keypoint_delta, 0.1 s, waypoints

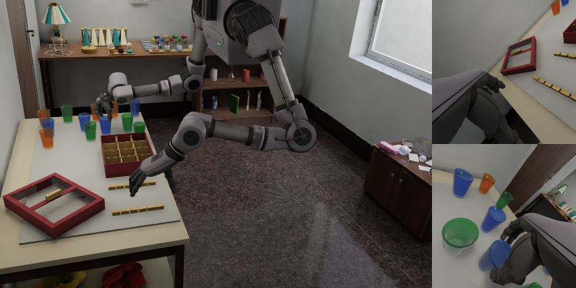R -474 769 1737, 0 100 1, -74 0 67, 58, tips 15 10 124, 24 83 125, 5 84 125, -11 40 66, -27 38 60. L -143 669 1011, 0 100 0, 100 0 3, 96, tips 15 12 123, 26 -105 124, 5 -106 125, -16 -106 122, -40 -102 103. Base. Camera 862, 3 45 89, 100 -6 0

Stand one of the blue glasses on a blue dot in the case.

R500508501491499506509500490t500506500i500493500m500493500r500500499l500500500 L499500500501500500501501499 B500500500
